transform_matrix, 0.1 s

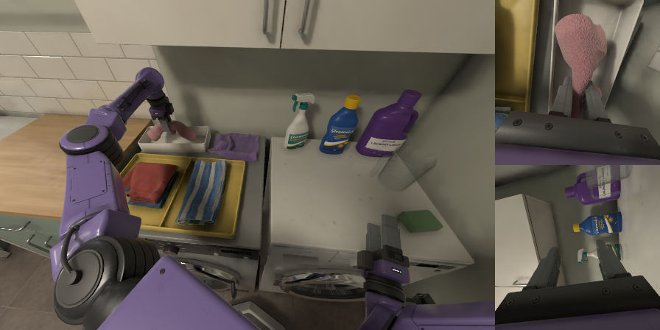R 463 -133 150, 97 19 17, 17 4 -99, 59. L 501 701 120, 8 11 -99, 85 51 13, 20. Base. Head 32 46. Camera 118 43 572, 59 37 -72, 53 -85 0
right matrix: 0.193 0.168 0.967 0.463 -0.981 0.036 0.190 -0.133 -0.002 -0.985 0.172 0.150; gripper: 0.059
left matrix: -0.523 0.848 0.083 0.501 0.851 0.514 0.110 0.701 0.051 0.128 -0.990 0.120; gripper: 0.020
base: 0.000 0.000 0.000
head: 0.559 0.804

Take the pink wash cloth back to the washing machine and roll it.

right matrix: 0.193 0.168 0.967 0.463 -0.981 0.036 0.190 -0.133 -0.003 -0.985 0.172 0.150
left matrix: -0.524 0.846 0.098 0.501 0.851 0.515 0.102 0.700 0.036 0.137 -0.990 0.127; gripper: 0.019
